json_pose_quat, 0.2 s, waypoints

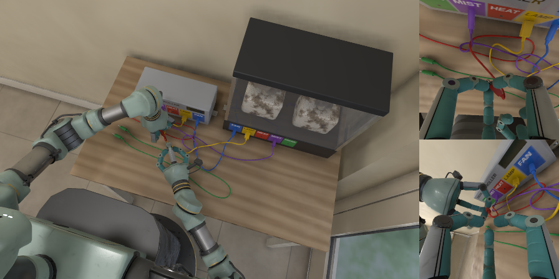R 450 -45 113, 80 57 -19, -16 -9 -98, 20, tips 0 -18 132, 16 8 132, -15 9 132. L 507 16 92, 3 -3 -100, 62 -79 4, 8, tips 0 15 132, 6 -5 131, -10 -7 131. Base. Camera 138 -257 1101, 36 8 -93, 29 -96 4
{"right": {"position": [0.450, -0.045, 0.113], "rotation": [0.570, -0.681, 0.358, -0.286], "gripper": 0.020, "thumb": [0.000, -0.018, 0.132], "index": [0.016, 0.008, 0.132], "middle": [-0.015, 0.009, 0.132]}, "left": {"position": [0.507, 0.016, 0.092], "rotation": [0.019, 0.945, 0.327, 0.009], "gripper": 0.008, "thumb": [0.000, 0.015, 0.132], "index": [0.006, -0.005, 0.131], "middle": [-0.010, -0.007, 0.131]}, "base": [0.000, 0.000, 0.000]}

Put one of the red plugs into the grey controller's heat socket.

{"right": {"position": [0.455, -0.040, 0.109], "rotation": [0.570, -0.682, 0.358, -0.286], "index": [0.016, 0.009, 0.132], "middle": [-0.016, 0.009, 0.132]}, "left": {"position": [0.506, 0.005, 0.090], "rotation": [0.020, 0.950, 0.311, 0.009], "gripper": 0.000, "thumb": [0.000, 0.009, 0.128], "index": [0.007, 0.000, 0.129], "middle": [-0.009, -0.002, 0.128]}}
